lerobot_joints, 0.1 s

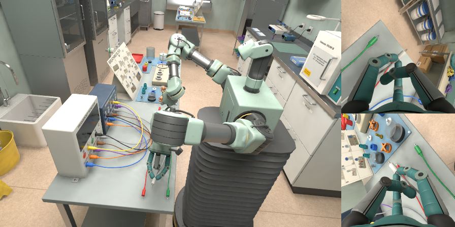R joints 117 24 -128 133 -134 122 134, 391 -272 939, 19 -67 -72, -19 70 -69, 15, tips 0 28 102, 9 1 144, -8 0 144. L joints 114 27 -126 129 -136 128 131, 398 282 939, 11 68 -72, 10 72 69, 16, tips 0 -29 103, 9 -4 146, -9 -5 145. Torso joints 307. Base. Camera 357 798 1614, 0 -82 -58, -100 -6 7
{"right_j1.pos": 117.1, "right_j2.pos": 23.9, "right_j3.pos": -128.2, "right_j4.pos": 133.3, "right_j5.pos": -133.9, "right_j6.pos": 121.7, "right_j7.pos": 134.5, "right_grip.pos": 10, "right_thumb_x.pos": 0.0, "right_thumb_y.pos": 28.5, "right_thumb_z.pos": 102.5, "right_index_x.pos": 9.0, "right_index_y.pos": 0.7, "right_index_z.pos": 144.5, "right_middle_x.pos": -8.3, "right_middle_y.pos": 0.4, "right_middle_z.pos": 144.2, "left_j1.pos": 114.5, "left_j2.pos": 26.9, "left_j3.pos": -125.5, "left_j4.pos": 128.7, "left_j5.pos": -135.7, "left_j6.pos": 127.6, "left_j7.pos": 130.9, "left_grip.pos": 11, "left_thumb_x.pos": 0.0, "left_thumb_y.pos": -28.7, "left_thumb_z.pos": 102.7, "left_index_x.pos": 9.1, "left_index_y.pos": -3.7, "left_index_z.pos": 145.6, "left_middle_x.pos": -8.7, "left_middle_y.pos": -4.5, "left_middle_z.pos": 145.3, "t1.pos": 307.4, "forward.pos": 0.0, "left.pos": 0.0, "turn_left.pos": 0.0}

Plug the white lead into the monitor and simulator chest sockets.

{"right_j1.pos": 124.8, "right_j2.pos": 24.0, "right_j3.pos": -126.7, "right_j4.pos": 130.5, "right_j5.pos": -130.2, "right_j6.pos": 120.1, "right_j7.pos": 123.1, "right_grip.pos": 0, "right_thumb_x.pos": 0.0, "right_thumb_y.pos": 28.6, "right_thumb_z.pos": 102.3, "right_index_x.pos": -4.0, "right_index_y.pos": -1.0, "right_index_z.pos": 137.9, "right_middle_x.pos": 4.5, "right_middle_y.pos": -0.2, "right_middle_z.pos": 137.9, "left_j1.pos": 122.2, "left_j2.pos": 26.1, "left_j3.pos": -124.7, "left_j4.pos": 126.3, "left_j5.pos": -131.8, "left_j6.pos": 125.6, "left_j7.pos": 120.6, "left_grip.pos": 1, "left_thumb_x.pos": 0.0, "left_thumb_y.pos": -28.6, "left_thumb_z.pos": 102.8, "left_index_x.pos": -3.0, "left_index_y.pos": -2.3, "left_index_z.pos": 139.4, "left_middle_x.pos": 3.2, "left_middle_y.pos": -2.8, "left_middle_z.pos": 139.7, "t1.pos": 307.2, "forward.pos": 0.1, "left.pos": 0.0, "turn_left.pos": 0.0}
